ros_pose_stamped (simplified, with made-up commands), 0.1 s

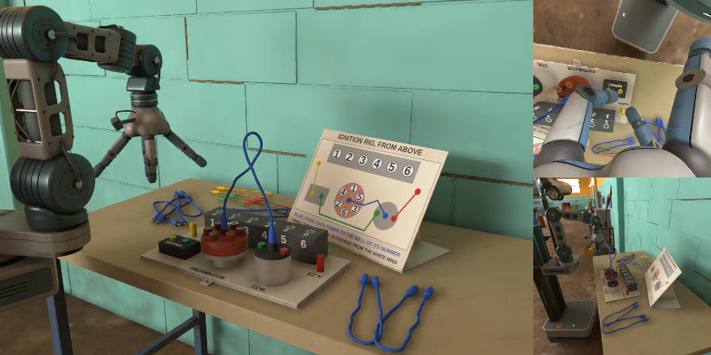R 411 -32 216, -1 -1 -100, 37 93 -1, 24, tips 0 -22 157, 124 0 138, 0 22 157, -124 0 138. Base. Camera -135 -1112 529, 62 74 -27, 76 -65 -2
pose: {position: {x: 0.4114, y: -0.0320, z: 0.2159}, orientation: {x: -0.190, y: -0.982, z: 0.007, w: 0.002}}
gripper: {position: 0.0244}
thumb: {thumb_x: 0.0000, thumb_y: -0.0218, thumb_z: 0.1570}
index: {index_x: 0.1237, index_y: 0.0000, index_z: 0.1385}
middle: {middle_x: 0.0000, middle_y: 0.0215, middle_z: 0.1574}
ring: {ring_x: -0.1239, ring_y: 0.0000, ring_z: 0.1382}
base: {forward: 0.0000, left: 0.0000, turn_left: 0.000}

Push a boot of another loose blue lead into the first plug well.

pose: {position: {x: 0.4616, y: 0.0077, z: 0.2068}, orientation: {x: -0.283, y: -0.959, z: 0.002, w: 0.001}}
gripper: {position: 0.0242}
index: {index_x: 0.1238, index_y: 0.0000, index_z: 0.1387}
middle: {middle_x: 0.0000, middle_y: 0.0209, middle_z: 0.1574}
ring: {ring_x: -0.1241, ring_y: 0.0000, ring_z: 0.1385}
